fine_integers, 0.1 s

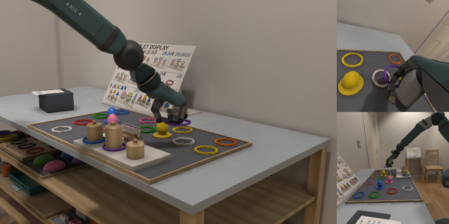R 627 204 866, -3 28 -96, 100 -7 -5, 0, tips 18 37 106, 19 54 108, 6 43 68. Base. Camera 551 -781 1135, 7 97 -23, 100 -7 0
62653,20396,86575,-21365,-19694,-2501,0,1762,3652,10565,1888,5351,10779,625,4339,6767,0,0,0

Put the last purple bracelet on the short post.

59000,16612,87866,-21798,-18963,-2180,0,1762,3952,10465,1888,5051,10679,625,4439,6667,3,-1,3
